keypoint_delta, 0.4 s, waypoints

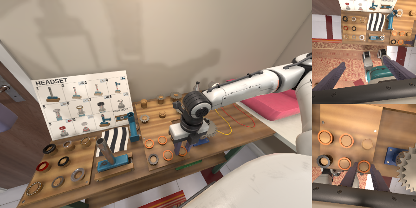R 115 449 227, 1 100 0, 96 -1 28, 43. L -244 91 52, 0 100 0, 89 0 46, 128. Base. Camera 476, 0 64 77, 100 0 0

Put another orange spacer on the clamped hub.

R508403507507499502492499497 L500500500 B500500500
